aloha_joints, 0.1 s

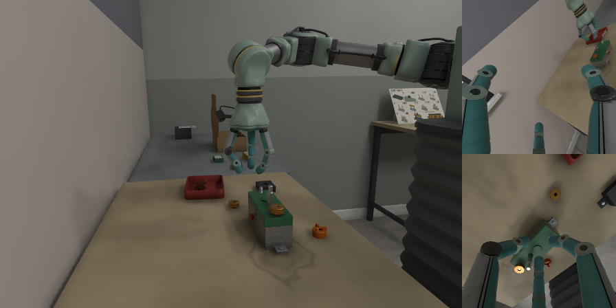R joints 104 35 -110 88 -106 94 13, 551 -210 143, 0 0 -100, -99 -17 0, 38, tips 0 -27 147, 23 14 147, -23 13 147. L joints -20 61 41 138 -96 44 -124, 417 309 325, 79 -61 -11, -61 -76 -21, 142, tips 0 82 147, 71 -41 147, -71 -41 147. Torso joints 423. Base. Camera 725 465 337, -18 -96 -23, -98 19 -2
[-0.357, 1.066, 0.720, 2.401, -1.684, 0.774, -2.167, 1.00, 0.000, 0.082, 0.147, 0.071, -0.041, 0.147, -0.071, -0.041, 0.147, 1.807, 0.608, -1.920, 1.540, -1.857, 1.632, 0.222, 0.27, 0.000, -0.027, 0.147, 0.023, 0.014, 0.147, -0.023, 0.013, 0.147, 0.423, 0.000, 0.000, 0.000]

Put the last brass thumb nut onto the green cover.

[-0.357, 1.067, 0.720, 2.401, -1.684, 0.774, -2.166, 1.00, 0.000, 0.082, 0.147, 0.071, -0.041, 0.147, -0.071, -0.041, 0.147, 1.834, 0.675, -1.985, 1.465, -1.818, 1.614, -0.397, 0.26, 0.000, -0.027, 0.147, 0.023, 0.014, 0.147, -0.024, 0.013, 0.147, 0.423, 0.000, 0.000, 0.000]
